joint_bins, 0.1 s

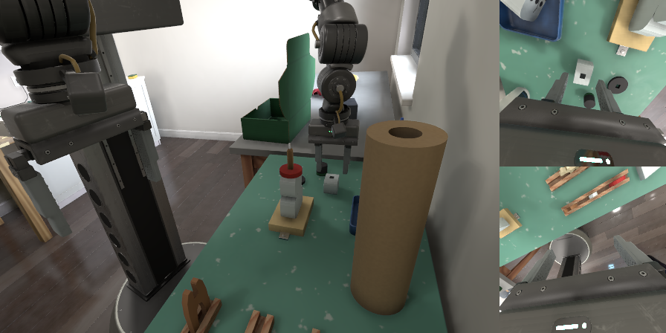R joints 83 41 -96 124 -84 -10 172, 415 -258 252, 0 0 -100, 0 -100 0, 110. L joints 76 21 -121 79 -52 -6 72, 517 219 70, 0 0 -100, -97 -23 0, 53. Torso joints 848. Base. Camera 727 -376 422, -55 69 -48, 81 57 -10

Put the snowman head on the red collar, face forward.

128 128 128 128 128 128 128 255 127 128 128 127 129 128 128 122 128 128 128 128
